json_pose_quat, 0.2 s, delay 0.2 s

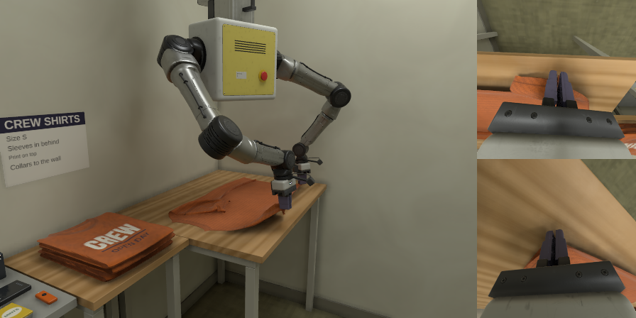R 29 -504 818, -9 -4 -100, -91 41 7, 3. L -236 -49 871, -11 -3 -99, -22 98 -1, 5. Base. Camera -979 863 1302, 72 -66 -21, -67 -74 1
{"right": {"position": [0.029, -0.504, 0.818], "rotation": [0.047, 0.542, -0.839, -0.008], "gripper": 0.003}, "left": {"position": [-0.236, -0.049, 0.871], "rotation": [0.055, 0.109, -0.992, 0.011], "gripper": 0.005}, "base": [0.000, 0.000, 0.000]}

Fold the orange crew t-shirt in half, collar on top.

{"right": {"position": [0.047, -0.498, 0.837], "rotation": [0.088, 0.540, -0.837, -0.018], "gripper": 0.004}, "left": {"position": [-0.198, -0.035, 0.927], "rotation": [0.101, 0.116, -0.988, 0.019], "gripper": 0.004}}
